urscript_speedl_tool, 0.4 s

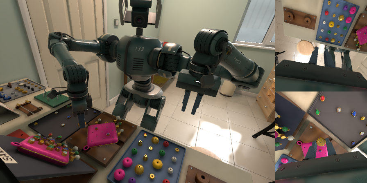R -201 380 426, -1 100 0, -40 0 91, 30. L 187 240 362, -1 100 1, -89 -1 46, 20. Base. Camera 451, 3 46 89, 100 -7 0

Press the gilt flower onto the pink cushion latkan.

speedl(in_tool([-0.148, -0.084, 0.025, -0.02, -0.01, 0.26]), a=5) # right
rq_move(255) # right
speedl(in_tool([0.000, 0.000, 0.000, 0.00, 0.00, 0.00]), a=5) # left
rq_move(209) # left
set_base([0.000, 0.000, 0.000])
